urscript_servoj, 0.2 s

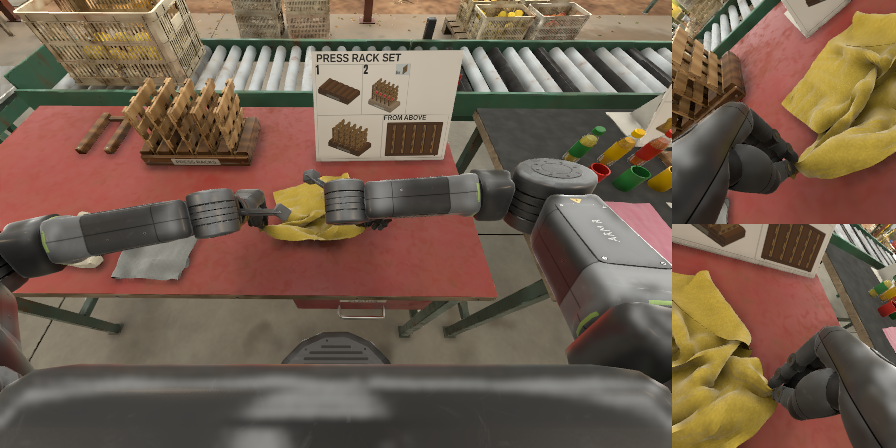R joints 70 20 -95 109 39 -109 129, 413 -72 875, 1 0 -100, 75 -66 1, 0, tips 13 41 124, 22 49 125, 4 49 126, -12 47 122, -28 49 109. L joints 59 54 -84 128 27 -78 80, 400 182 883, 0 0 -100, -100 -2 0, 0, tips 13 -43 124, 22 -51 126, 2 -50 126, -12 -47 122, -28 -49 109. Torso joints 338. Base. Head 0 57. Camera 68 1 1416, 53 0 -85, 0 -100 0
servoj([1.2213, 0.3452, -1.6663, 1.8950, 0.6777, -1.9075, 2.2477]) # right
rq_move(255) # right
set_thumb([0.013, 0.041, 0.124]) # right
set_index([0.022, 0.049, 0.125]) # right
set_middle([0.004, 0.049, 0.126]) # right
set_ring([-0.012, 0.047, 0.122]) # right
set_little([-0.028, 0.049, 0.109]) # right
servoj([1.0284, 0.9413, -1.4635, 2.2265, 0.4683, -1.3575, 1.4027]) # left
rq_move(255) # left
set_thumb([0.013, -0.043, 0.124]) # left
set_index([0.022, -0.051, 0.126]) # left
set_middle([0.002, -0.050, 0.126]) # left
set_ring([-0.012, -0.047, 0.122]) # left
set_little([-0.028, -0.049, 0.109]) # left
set_torso([0.338])
set_base([0.000, 0.000, 0.0000])
set_head([0.0012, 1.0016])

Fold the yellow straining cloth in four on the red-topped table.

servoj([1.2863, 0.3936, -1.7064, 1.9545, 0.7246, -1.8684, 2.2381]) # right
set_thumb([0.022, 0.083, 0.097]) # right
set_index([0.017, 0.023, 0.110]) # right
set_middle([0.005, 0.035, 0.118]) # right
servoj([1.0414, 0.9446, -1.4555, 2.2378, 0.4868, -1.3697, 1.3986]) # left
set_thumb([0.022, -0.084, 0.097]) # left
set_index([0.018, -0.023, 0.111]) # left
set_middle([0.005, -0.037, 0.118]) # left
set_ring([-0.012, -0.047, 0.121]) # left
set_base([0.000, 0.000, 0.0001])
set_head([0.0038, 1.0008])
